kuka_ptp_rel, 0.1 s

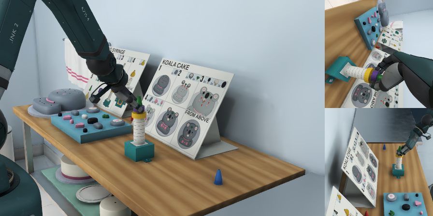R joints -25 21 117 -12 -56, 603 234 967, 62 -26 -74, 39 92 0, 35, tips 15 21 124, 21 71 126, 4 71 125. Torso joints 587. Base. Camera -116 -687 1285, 64 72 -27, 75 -66 1

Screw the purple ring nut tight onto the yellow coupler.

PTP_REL {A1 0.01, A2 -0.10, A3 0.12, A4 -0.07, A5 -0.28}
GRIP(31.0)
SET_index({index_x 0.0, index_y -2.3, index_z 0.0})
SET_middle({middle_x 0.0, middle_y -1.8, middle_z 0.0})
